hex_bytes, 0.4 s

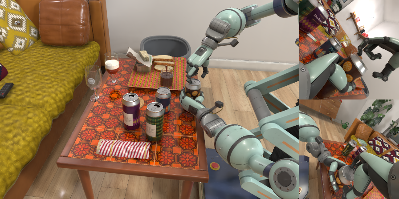R 198 488 789, 0 100 1, -80 1 -60, 38, tips 15 10 113, 15 83 114, 6 43 74, -10 40 66. L 195 553 806, 26 0 96, 96 -1 -26, 34, tips 16 -22 123, 21 -77 125, 4 -66 125, -13 -73 121. Camera 641, 1 60 80, 100 -1 0

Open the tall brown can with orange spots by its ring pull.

7FE7FF8468008008009B9800800800800800800800800800800800800800800800800800800CB7800800800800800800800800800800800800
